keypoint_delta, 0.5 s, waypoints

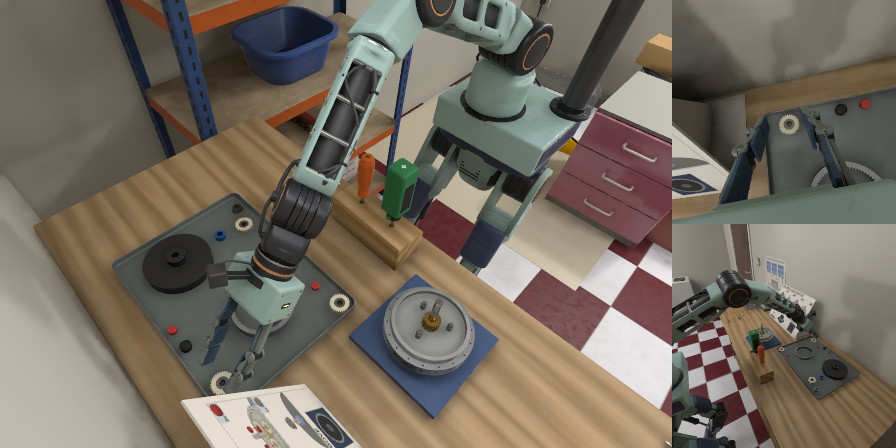R -160 626 238, -44 76 -48, -73 0 68, 51. Base. Camera 697, 2 77 64, 100 -2 0

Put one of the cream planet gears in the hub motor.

R492536495501501499501501499
